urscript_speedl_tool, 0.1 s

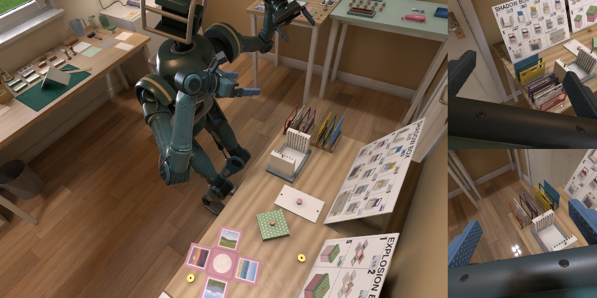R 4 559 727, 75 47 46, 54 -5 -84, 110. L 242 598 1088, 44 35 -83, -89 29 -36, 110. Base. Camera 1011, -9 77 63, 99 12 0

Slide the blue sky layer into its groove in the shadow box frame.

speedl(in_tool([0.000, 0.000, 0.000, 0.00, 0.00, 0.00]), a=5) # right
rq_move(0) # right
speedl(in_tool([0.000, 0.000, 0.000, 0.00, 0.00, 0.00]), a=5) # left
rq_move(0) # left
set_base([0.120, 0.124, 0.03])
